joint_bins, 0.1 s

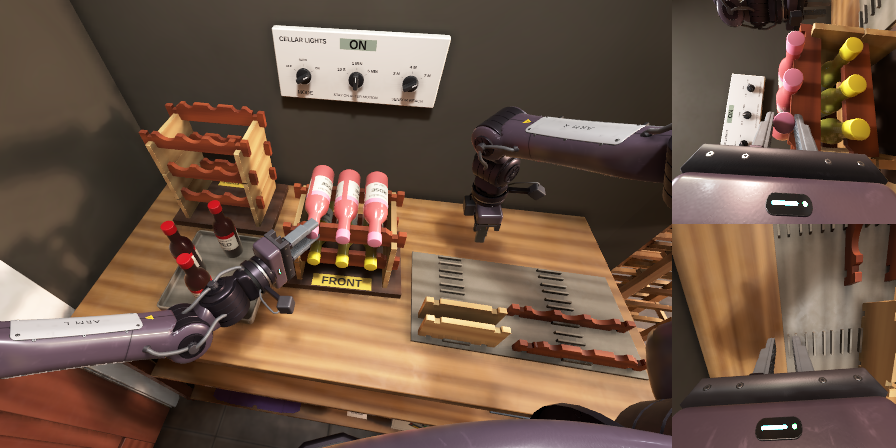R joints 96 50 -125 69 -70 6 42, 518 -458 126, -7 -17 -98, -93 38 0, 23. L joints 69 36 -123 99 46 -4 -23, 525 -52 231, 58 -82 0, 0 0 -100, 28. Torso joints 819. Base. Head -12 50. Camera 132 -18 725, 62 -13 -77, -21 -98 0

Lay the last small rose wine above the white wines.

128 128 128 128 128 128 128 54 126 127 128 126 130 129 127 0 128 128 128 128 128 128
